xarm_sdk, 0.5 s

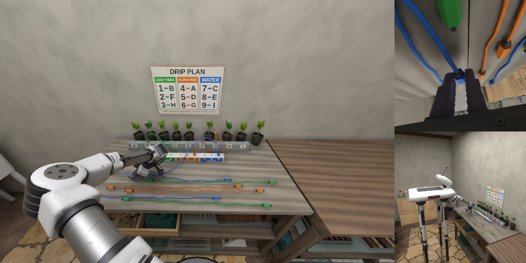R 704 340 842, -7 71 -70, -100 -9 1, 15. Base. Head 0 34. Camera 258 0 1435, 83 0 -57, 0 -100 0
arm.set_servo_cartesian([704.5, 340.1, 841.9, 179.1, 45.2, -85.3])
arm.set_gripper_position(114)
base.move(0.0, 0.0, 0.0)
head.move(0.1, 34.4)

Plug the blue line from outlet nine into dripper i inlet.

arm.set_servo_cartesian([704.6, 338.9, 847.0, 179.1, 45.3, -85.2])
arm.set_gripper_position(0)
base.move(0.1, -0.2, 0.0)
head.move(0.2, 34.5)
